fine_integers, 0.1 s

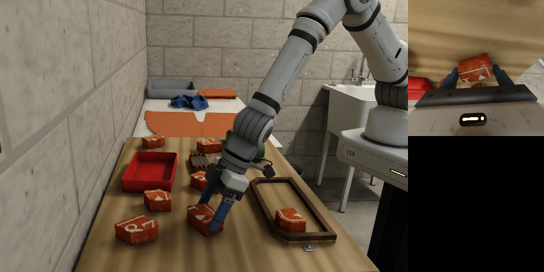R 710 26 32, 41 -8 -91, 18 98 -1, 80. Base. Camera 1018 586 436, -44 -84 -32, -89 45 3
70985,2630,3174,2401,27058,-618,7956,0,0,0

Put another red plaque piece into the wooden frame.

70823,2716,4537,2393,27064,-625,6752,0,0,0
